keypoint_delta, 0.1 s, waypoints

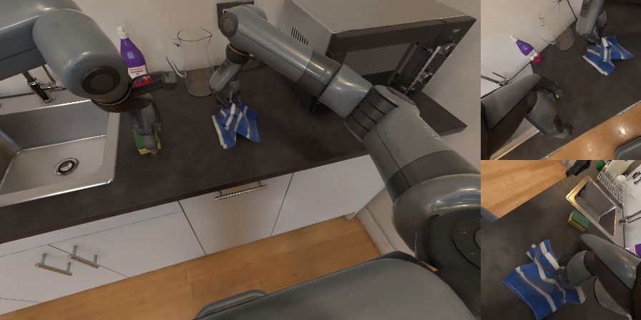R -28 419 527, 23 97 7, -93 24 -27, 0, tips 15 36 124, 24 49 125, 6 50 125, -13 48 121. L -186 340 318, 5 98 -18, 27 -19 -94, 62, tips 17 -8 123, 27 -86 125, 6 -86 125, -16 -86 121. Camera 516, 0 80 60, 100 0 0

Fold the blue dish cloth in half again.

R532464511525489506526494506t507544476i498476487m500486492r500500500 L500500500501500497499501505t500500500i500499500m500500500r500500500
